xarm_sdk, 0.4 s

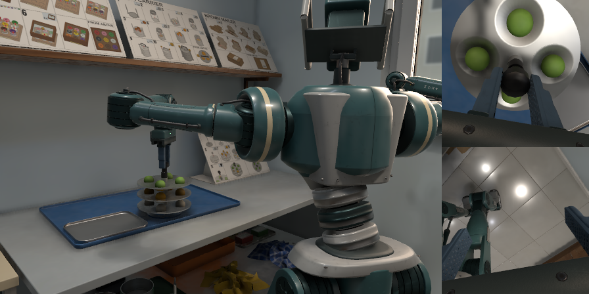R 269 -382 271, 0 0 -100, 0 -100 0, 110. L 438 393 181, 0 0 -100, -89 46 0, 31. Base. Camera -722 510 419, 95 -26 -15, -26 -97 2
right.set_servo_cartesian([268.5, -382.4, 270.6, -180.0, 0.0, 0.0])
right.set_gripper_position(850)
left.set_servo_cartesian([438.4, 393.0, 180.7, -179.7, -0.1, -117.3])
left.set_gripper_position(236)
base.move(0.0, 0.0, 0.0)

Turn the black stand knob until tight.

right.set_servo_cartesian([269.4, -382.0, 270.5, -180.0, 0.0, 0.0])
left.set_servo_cartesian([438.6, 393.0, 173.9, -179.7, 0.0, -173.3])
left.set_gripper_position(3)
